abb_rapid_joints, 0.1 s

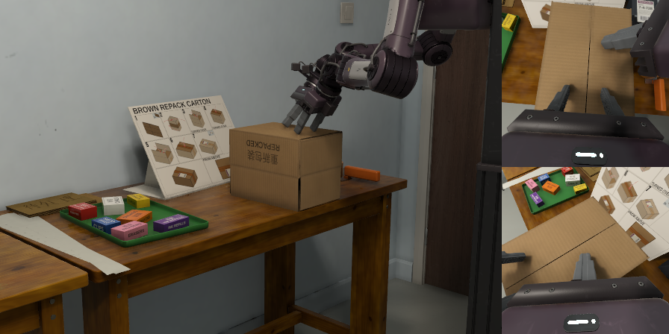R joints 27 26 -51 89 -37 -32 44, 525 17 219, 41 51 -76, 78 -63 0, 0. L joints -5 28 -44 115 11 -65 30, 425 78 219, 53 -10 -84, -19 -98 0, 60. Torso joints 925. Base. Camera -505 1778 520, 54 -82 -21, -84 -55 0
T_ROB_R: MoveAbsJ [27.1,26.0,-51.3,88.5,-36.9,-32.4,44.2], vmax, fine, tool0;
T_ROB_R: g_MoveTo 0.0;
T_ROB_L: MoveAbsJ [-4.9,28.3,-43.5,114.7,10.6,-65.0,30.3], vmax, fine, tool0;
T_ROB_L: g_MoveTo 59.7;
Set_torso [925.2];
Set_base [0.0,0.0,0.0];

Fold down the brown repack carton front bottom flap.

T_ROB_R: MoveAbsJ [27.2,26.0,-51.5,88.0,-37.1,-32.3,44.1], vmax, fine, tool0;
T_ROB_L: MoveAbsJ [-5.1,27.6,-43.0,113.5,9.8,-64.7,30.4], vmax, fine, tool0;
T_ROB_L: g_MoveTo 59.9;
Set_base [0.0,-0.1,0.0];
